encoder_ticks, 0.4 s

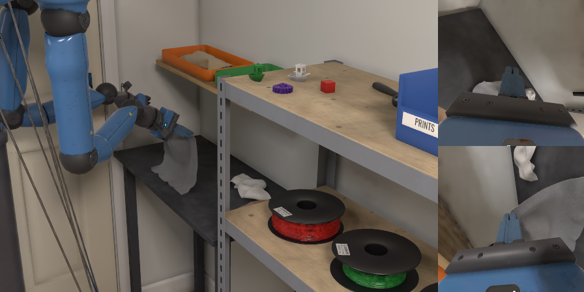R joints -41 -5 107 -42 -57 -41, 518 -3 194, 87 1 -50, -50 0 -87, 2. L joints -1 -18 118 -1 -40 -134, 516 214 193, 87 0 -50, 36 -71 61, 2. Torso joints 737. Base. Camera -366 -1725 899, 47 81 -36, 86 -50 0
1583,1990,3265,1570,1400,1586,2,2040,1845,3392,2035,1590,526,2,737,0,0,2048

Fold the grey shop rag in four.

1626,2037,3161,1572,1470,1594,0,2042,1906,3290,2035,1630,525,0,737,0,0,2048
